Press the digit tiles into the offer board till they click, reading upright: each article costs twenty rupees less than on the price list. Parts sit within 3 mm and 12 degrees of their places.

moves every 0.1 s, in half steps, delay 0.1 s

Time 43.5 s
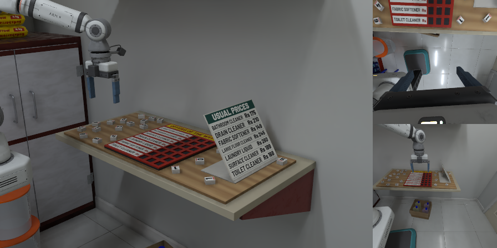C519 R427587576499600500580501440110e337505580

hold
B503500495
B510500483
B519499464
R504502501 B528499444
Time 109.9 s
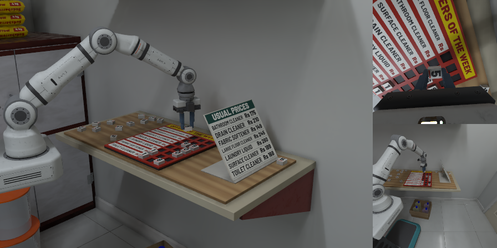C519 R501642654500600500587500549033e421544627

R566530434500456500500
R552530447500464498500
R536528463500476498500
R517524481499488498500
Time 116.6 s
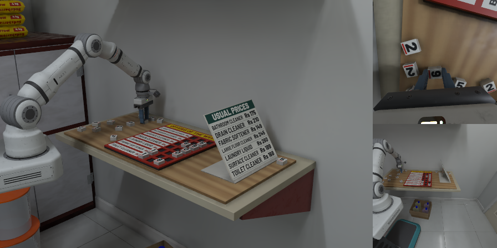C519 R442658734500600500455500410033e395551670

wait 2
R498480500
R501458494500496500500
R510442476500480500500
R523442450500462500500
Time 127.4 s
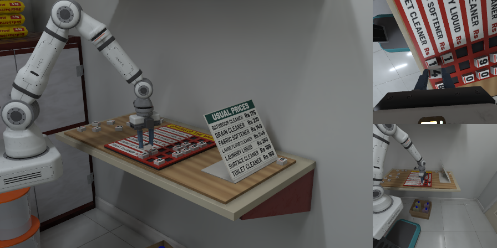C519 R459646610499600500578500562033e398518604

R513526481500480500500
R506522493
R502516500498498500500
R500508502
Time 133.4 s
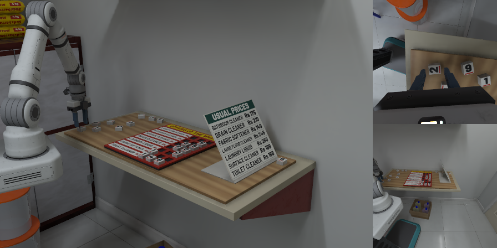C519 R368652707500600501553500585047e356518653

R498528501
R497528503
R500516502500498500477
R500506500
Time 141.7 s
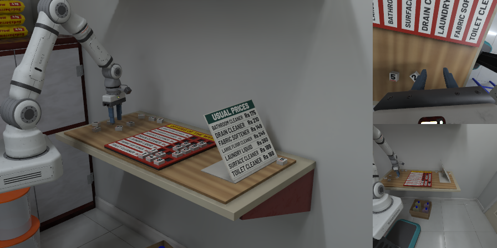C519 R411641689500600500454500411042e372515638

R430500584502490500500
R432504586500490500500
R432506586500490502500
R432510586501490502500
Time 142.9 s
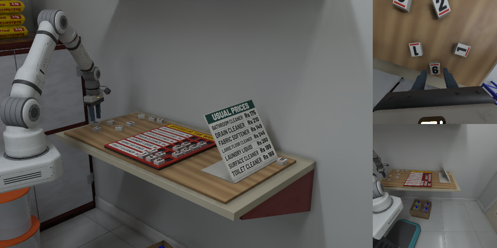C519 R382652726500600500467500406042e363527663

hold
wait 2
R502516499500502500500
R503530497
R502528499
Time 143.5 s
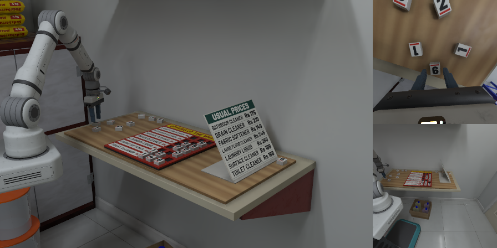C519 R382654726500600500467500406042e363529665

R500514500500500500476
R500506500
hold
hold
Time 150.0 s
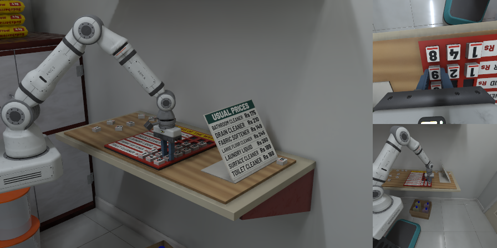C519 R478655607500600500428500569033e413530604

R500492500
R500474500
R497458503500498500514
R481450520500490500500
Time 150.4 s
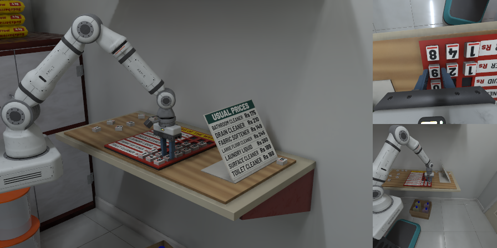C519 R478651607500600500428500569034e410528604

R462450538500482500500
R442460560500472500500
R428474575500464500500
R422486582500460500500
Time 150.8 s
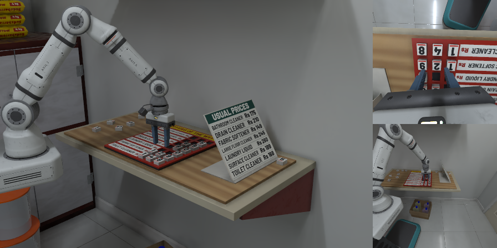C519 R467642618501600500416501555047e400520609

R422492582500460502500
R422494582501460502500
R422498582501460502500
R422498582502460500500
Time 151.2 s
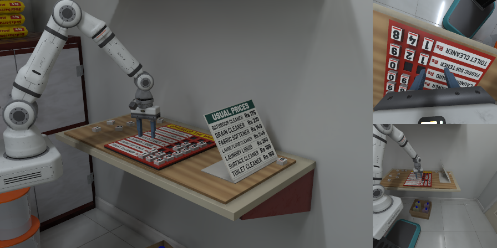C519 R452641635500600500404500528047e390515615

R420500581500460500500
R422500582500462500500
R422500582500462500500
R422500582501460502500
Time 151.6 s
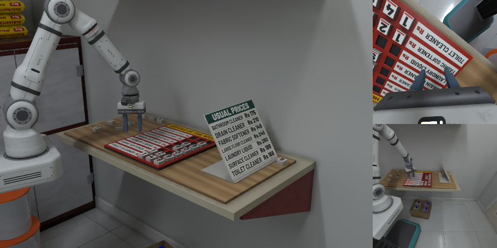C519 R436641652501600499400501501047e382512622

R422498582501460502500
R422500582502460500500
R422500584502460500500
R422500584500460500500
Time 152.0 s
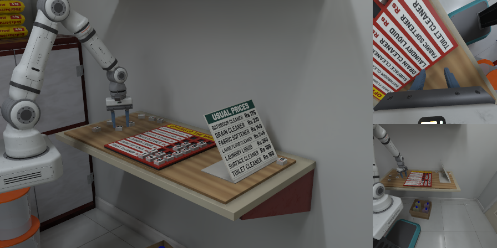C519 R420641669501600500404501472047e375512628

R422500582500462502500
R422504582501462502500
R424506584501460502500
R424510584502460500500
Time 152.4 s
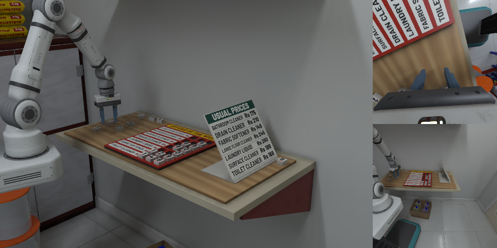C519 R404642686500600500416500446047e369513636

R424518582502462500500
R431530574502466500500
R442540562500470500500
R460540544500478500500
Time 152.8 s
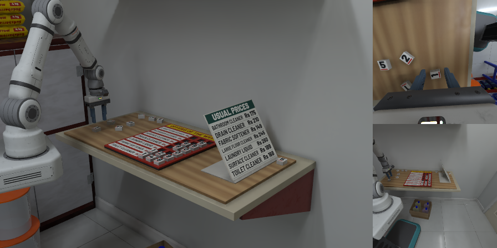C519 R390647701501600500432500427047e365517647

R477532525500488502500
R491518510501496502500
R497510503
hold
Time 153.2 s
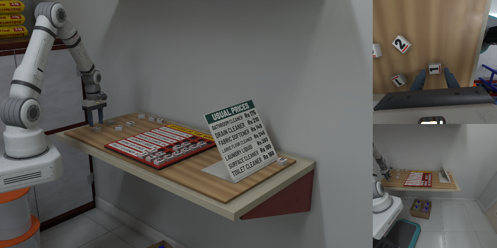C519 R387652705500600500436500423047e365520652

hold
hold
R500516498
R500530498
R500528500
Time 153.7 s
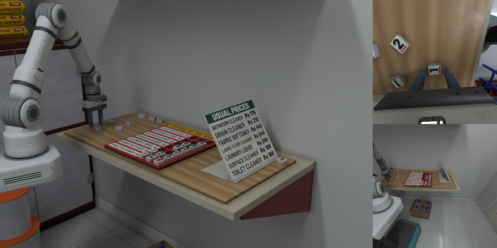C519 R387655705500600500436500423047e366521654

R500514500500500500477
R500506500
hold
hold
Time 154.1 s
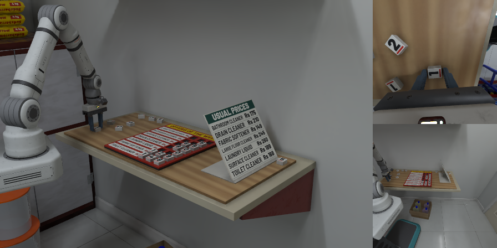C519 R387658705500600500436500423034e367522655

R500500500
hold
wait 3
R500478500
R503458497
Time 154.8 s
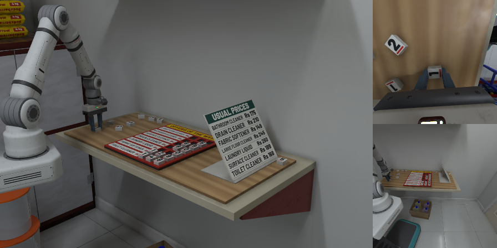C519 R387657705500600500436500423033e366522655

R522442485
R545444468500502500500
R569452453
R584464442
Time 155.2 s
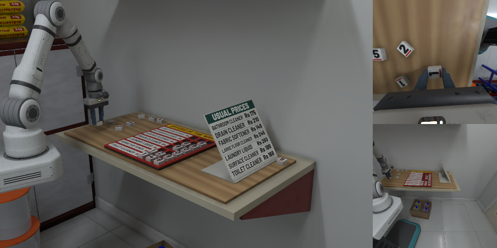C519 R393646701500600501435500424033e367516645

R591476438499502498500
R592486436
R592490436498502500500
R591494438
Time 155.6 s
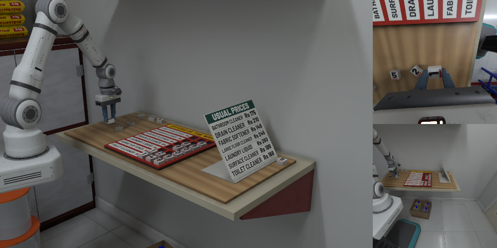C519 R411642688500600500434500424033e374514637

R593496438500502500500
R591498438
R592500436499502498500
R592500436499502498500
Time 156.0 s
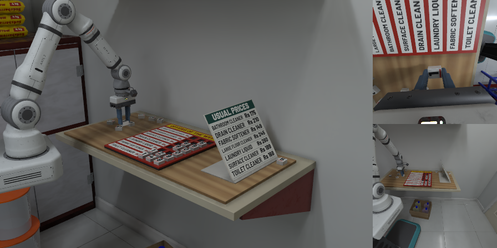C519 R430641675499600501434500425033e382516631

R591500438
R591500438500502500500
R591502438
R591504438499502498500
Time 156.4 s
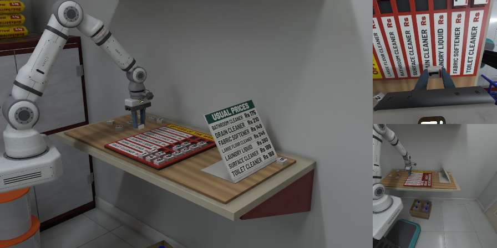C519 R449641662499600501432500426033e392519627

R589506437499502498500
R589512437
R585522440500502500500
R579528447
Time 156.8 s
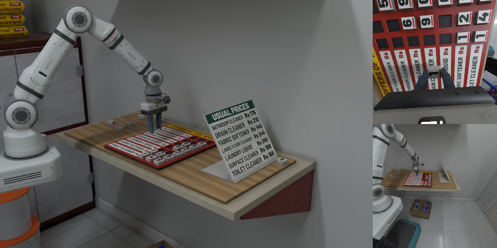C519 R467643649500600501432500427033e403525622

R561530459499502498500
R542528471499502498500
R520526484
R507522496
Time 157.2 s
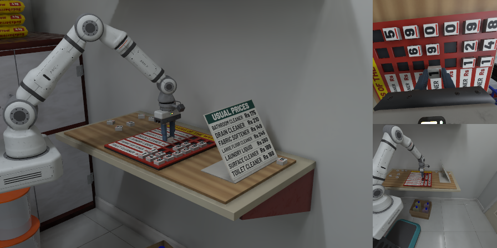C519 R478649641500600500431500428033e411531620

R500516500
R498508501
hold
R498500500
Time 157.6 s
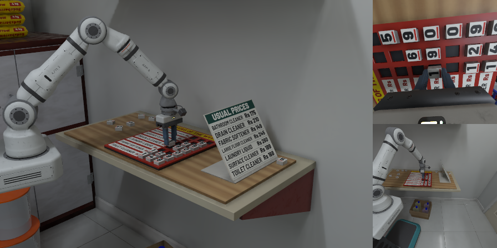C519 R479652641500600500431500428033e412532621

hold
hold
R500504500
R500512500
R502522500
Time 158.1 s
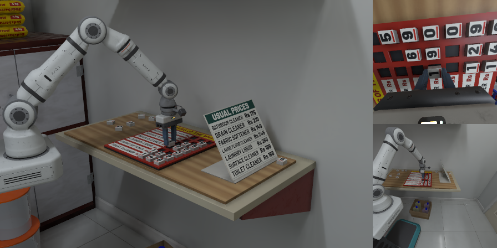C519 R479653641500600500431500428033e412532621

R502528500
R500530500
R500530500
R500516500
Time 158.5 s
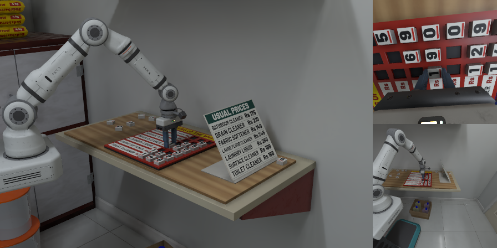C519 R479655640500600500431500428033e414533621

R500500500
R498496500
hold
hold
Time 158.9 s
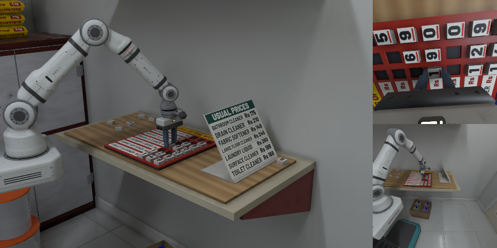C519 R479655640500600500431500428033e413533621

R500496500500500500510
R500498500500500500506
hold
hold
R498498500
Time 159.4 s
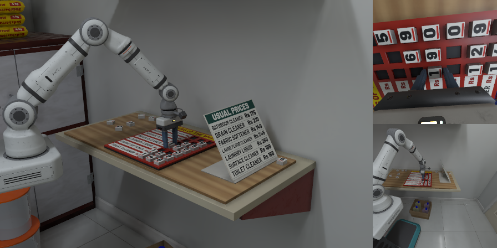C519 R479655640500600501431500428039e413533621

R498492500
R500476500
R499458504
R486450523
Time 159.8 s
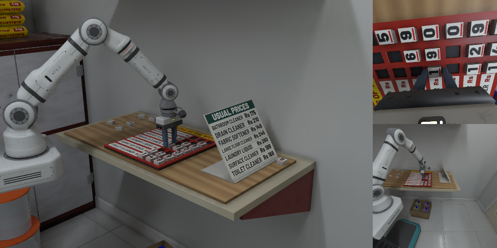C519 R479652640500600500431500428039e411531620

R468452548500500500503
R451462573
R444474587500502500500
R438486594
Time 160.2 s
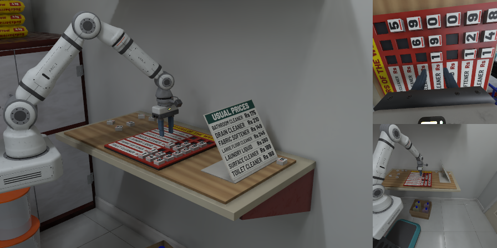C519 R472643651500600500431500428042e403526625

R437492596500502500500
R437494596
R437498596
R439500596501502502500
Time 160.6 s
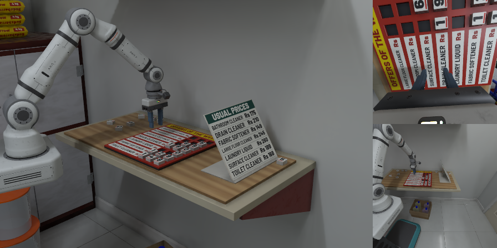C519 R459641671501600500430500429042e396524634

R439500596
R437500596
R437500596500502500500
R438502594
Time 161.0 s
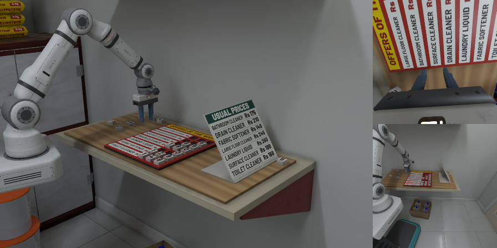C519 R447641691500600500429500430042e391526644

R438506594502502500500
R439510596
R440516594
R446530586500502500500
